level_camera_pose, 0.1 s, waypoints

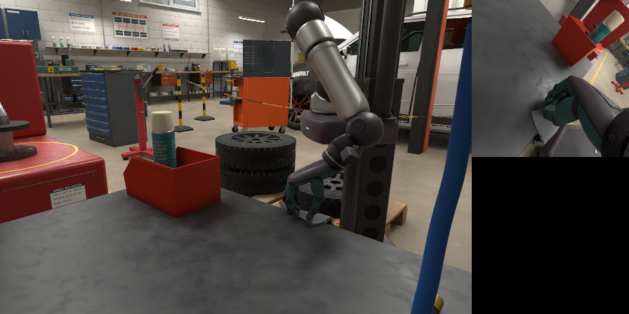R 155 330 711, -4 100 -3, -95 -3 31, 16, tips 16 31 125, 21 61 125, 4 62 126, -12 62 121, -28 63 109. Camera 346, 0 26 97, 100 0 0
R539582428496600497405497531016t500500500i500500500m500500500r500500500l500500500

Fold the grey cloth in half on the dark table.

R539584428496600498405497530018t500497501m500499500
